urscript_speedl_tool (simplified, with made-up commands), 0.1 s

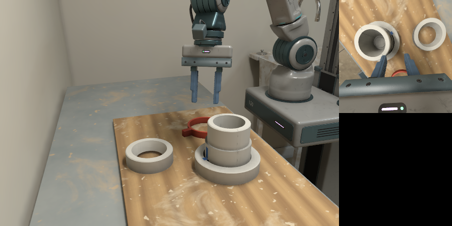R 77 246 666, -6 97 -23, -97 0 24, 40. Base. Camera 416, -1 39 92, 100 3 0

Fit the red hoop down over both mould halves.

speedl(in_tool([-0.164, 0.141, 0.135, -0.22, -0.35, 1.36]), a=5)
rq_move(162)
set_base([0.000, 0.000, 0.00])
